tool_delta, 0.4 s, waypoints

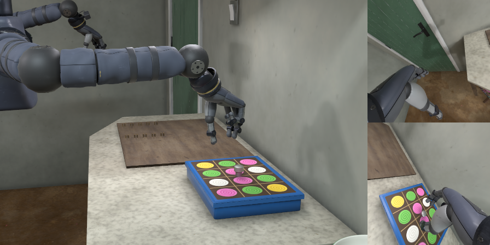R 96 290 1031, 6 100 0, 73 -4 68, 50, tips 15 14 124, 24 80 125, 6 79 125, -10 41 66, -22 39 59. L -390 171 1908, 0 100 0, -68 0 -73, 96, tips 15 12 123, 21 -106 124, 4 -106 125, -13 -107 122, -28 -104 102. Base. Camera 436, 0 24 97, 100 0 0

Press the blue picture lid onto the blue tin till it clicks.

R534476468500501500499t500500500i500500500m500500500r500500500l500500500 L500500500
